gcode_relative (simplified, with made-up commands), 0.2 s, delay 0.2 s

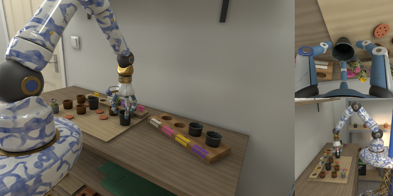R 480 -13 69, 0 0 -100, 66 75 0, 70, tips 0 -43 146, 37 22 147, -37 21 146. Base. Camera -167 -523 435, 81 49 -33, 53 -84 5

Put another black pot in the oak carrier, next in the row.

G91 G1 X0.0 Y0.0 Z0.0 A0.0 B0.0 C0.0 S59.5
M100 (thumb) 0.0 1.6 0.0
M100 (index) -1.8 0.0 0.0
M100 (middle) 1.3 -0.7 0.0
